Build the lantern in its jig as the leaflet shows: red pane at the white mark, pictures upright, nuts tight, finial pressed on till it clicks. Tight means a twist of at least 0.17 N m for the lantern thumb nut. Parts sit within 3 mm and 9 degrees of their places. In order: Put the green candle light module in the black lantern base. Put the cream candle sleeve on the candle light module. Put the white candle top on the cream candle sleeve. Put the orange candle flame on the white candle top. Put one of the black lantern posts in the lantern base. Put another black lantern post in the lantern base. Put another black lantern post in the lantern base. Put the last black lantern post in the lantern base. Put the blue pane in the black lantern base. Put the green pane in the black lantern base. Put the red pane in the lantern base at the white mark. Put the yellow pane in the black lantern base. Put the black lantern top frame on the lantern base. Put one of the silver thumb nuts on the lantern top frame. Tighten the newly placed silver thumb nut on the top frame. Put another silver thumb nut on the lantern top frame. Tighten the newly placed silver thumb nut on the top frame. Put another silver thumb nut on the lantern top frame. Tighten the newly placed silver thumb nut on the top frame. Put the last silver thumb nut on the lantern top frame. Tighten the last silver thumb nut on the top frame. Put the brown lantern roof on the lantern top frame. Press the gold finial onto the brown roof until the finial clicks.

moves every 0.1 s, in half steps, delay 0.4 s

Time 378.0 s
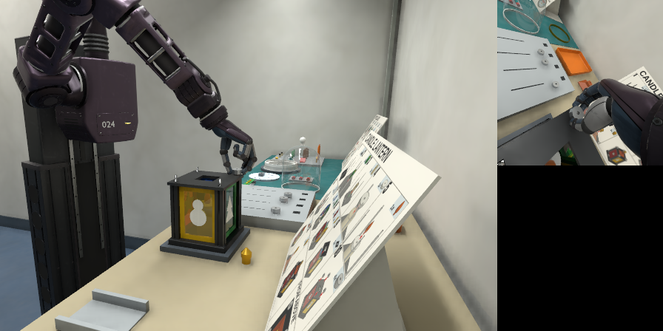C512 R496537426500600499599500515017t511524604i521553606m506554605r492534547l482535543e427449401

R502500503499618498500t503516495i499492497m500495498
R501500504499618498500t502518495i499491497m499494498e560506578
R501498504499616498500r500501499e556488597
R501498502499616498500t504517495e551492600
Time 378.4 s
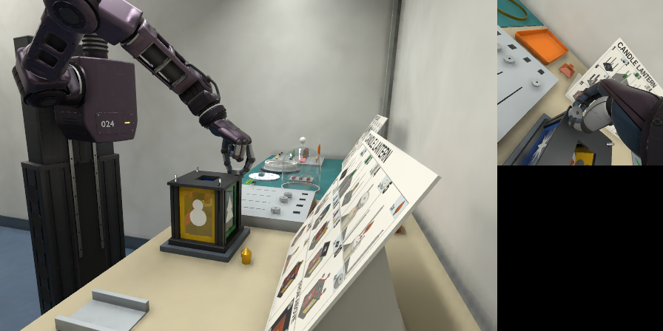C512 R496537425500600499592500462018t513523605i520554606m505554605r491535547l482535543e429458396

R501498502500608500500e542492601
R499498503500568500500
R499498503500528500500
hold
